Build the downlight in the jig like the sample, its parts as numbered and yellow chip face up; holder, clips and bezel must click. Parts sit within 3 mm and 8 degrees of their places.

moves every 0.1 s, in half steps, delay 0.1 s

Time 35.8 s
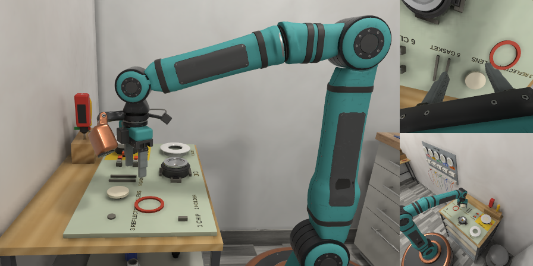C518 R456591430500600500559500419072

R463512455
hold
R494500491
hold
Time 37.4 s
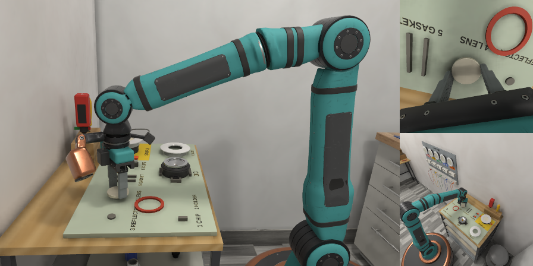C518 R449602423500600500559500419054

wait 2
R500472500
R503450503
R518440518
R540446540
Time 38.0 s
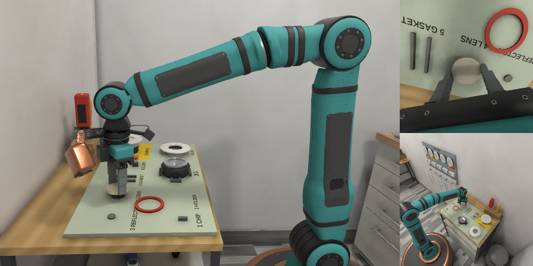C518 R450597424500600500559500419054

R560458565
R576464581
R584468592
R587472597
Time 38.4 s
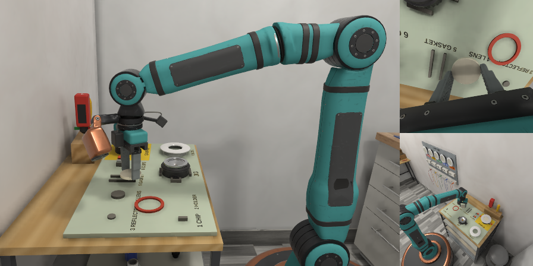C518 R459591434500600500559500419054

R590480599
R590486599
R592494598
R589500597
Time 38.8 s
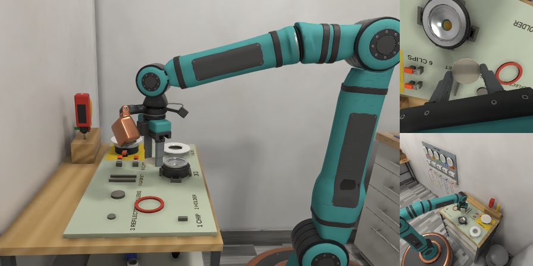C518 R472588450500600499559500419054

R580506585
R565506570
R543506546
hold
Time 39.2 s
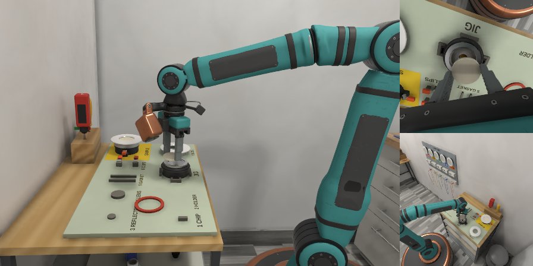C518 R483589461500600499559500419054

hold
hold
hold
R502510500
R502522500
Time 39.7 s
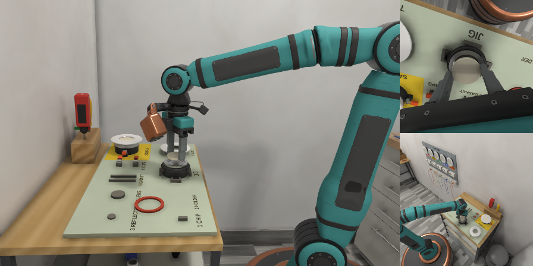C518 R484590463500600500559500419054

R502528500
R502524500
hold
hold
